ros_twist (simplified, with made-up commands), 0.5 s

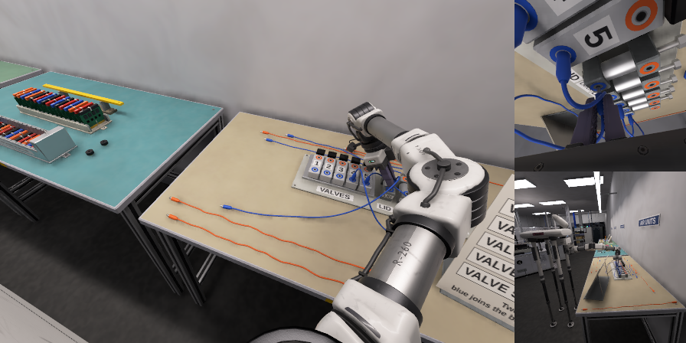R 866 -152 82, -16 -62 -77, 97 -25 0, 10. Base. Camera 246 33 592, 67 29 -69, 39 -92 0

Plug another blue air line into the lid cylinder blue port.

twist: {linear: {x: 0.000, y: 0.001, z: -0.033}, angular: {x: -0.01, y: 0.00, z: 0.00}}
gripper: {position: 0.000}
cmd_vel: {linear: {x: 0.000, y: 0.000}, angular: {z: 0.000}}
